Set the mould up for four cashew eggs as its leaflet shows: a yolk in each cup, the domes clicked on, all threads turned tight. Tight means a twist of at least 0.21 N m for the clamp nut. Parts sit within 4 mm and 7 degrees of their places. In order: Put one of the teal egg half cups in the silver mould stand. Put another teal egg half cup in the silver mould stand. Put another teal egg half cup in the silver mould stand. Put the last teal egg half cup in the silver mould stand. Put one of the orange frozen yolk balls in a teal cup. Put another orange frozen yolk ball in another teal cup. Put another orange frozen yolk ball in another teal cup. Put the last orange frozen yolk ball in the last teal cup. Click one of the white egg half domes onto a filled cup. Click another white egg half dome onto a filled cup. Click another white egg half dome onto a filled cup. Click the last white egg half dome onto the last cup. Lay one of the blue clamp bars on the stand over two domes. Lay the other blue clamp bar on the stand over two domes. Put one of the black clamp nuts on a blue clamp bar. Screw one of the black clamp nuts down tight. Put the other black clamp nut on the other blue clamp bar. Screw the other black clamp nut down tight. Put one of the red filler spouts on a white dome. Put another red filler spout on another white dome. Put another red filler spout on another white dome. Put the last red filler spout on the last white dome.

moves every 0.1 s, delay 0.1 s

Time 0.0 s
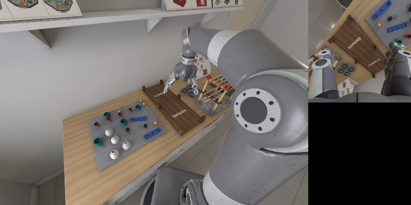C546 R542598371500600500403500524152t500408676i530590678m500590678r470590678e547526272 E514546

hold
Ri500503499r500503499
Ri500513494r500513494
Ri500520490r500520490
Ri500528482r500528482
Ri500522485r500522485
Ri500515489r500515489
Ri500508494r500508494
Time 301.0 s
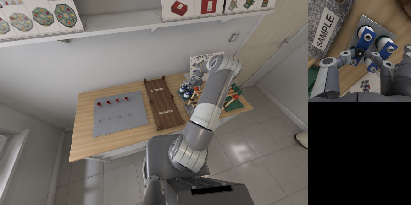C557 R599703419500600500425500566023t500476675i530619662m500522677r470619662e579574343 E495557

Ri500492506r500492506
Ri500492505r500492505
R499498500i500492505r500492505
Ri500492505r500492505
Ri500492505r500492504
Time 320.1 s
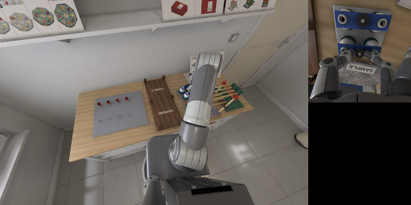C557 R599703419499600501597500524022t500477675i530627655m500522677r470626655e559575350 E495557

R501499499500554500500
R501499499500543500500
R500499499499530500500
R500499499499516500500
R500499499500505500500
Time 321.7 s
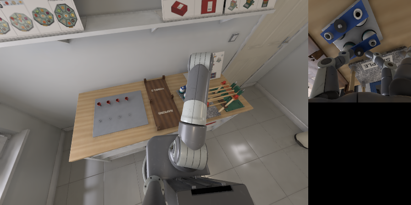C557 R600702419500600500600500502032t500471675i530627655m500527677r470626655e558574351 E495557

R499500500500449500500i500499501m500501501r500499501
R499500500500449501500t500499501m500502501
R500500500500449501500t500499501i500498501
R500499500500450500500t500499501i500499501r500499501
R500499500500450500500
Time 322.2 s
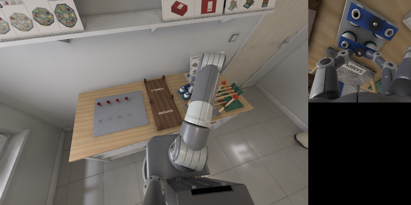C557 R599702419500600500553500585036t500469676i530625657m500529678r470625656e568573347 E495557

R500500500500449500500
R500500500500449500500
R500500500500450500500
R500500500500451500500
R500501500500458500500
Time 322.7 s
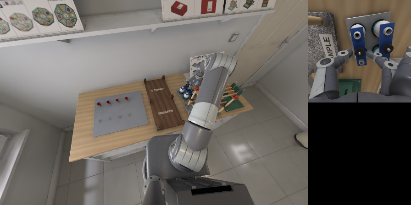C557 R599702419500600500458500591037t500469676i530625657m500529678r470625657e577573344 E495557

R500501500500467500500
R500501500500482500500
hold
hold
hold
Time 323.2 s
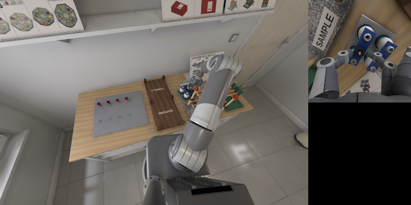C557 R599702419500600500425500566037t500469676i530625657m500529678r470625657e579574343 E495557

R500500500500500500500
Rt500504500m500496500
Rt500505500m500495500
R500501499t500505500m500495500
Rt500505500m500495500
Rt500505500m500495500
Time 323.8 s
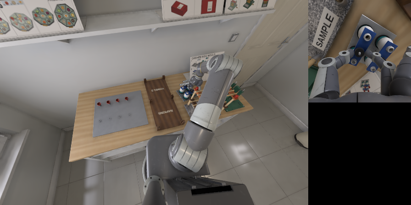C557 R599703419500600500425500566028t500473676i530625657m500525678r470625657e579574343 E495557

R500500500t500501499m500498499
Rt500511496i500497502m500482493r500498502
Rt500521491i500494505m500467484r500494505
Rt500529487i500493506m500457477r500492507
Ri500492506m500459478r500492506
Ri500492506r500492506
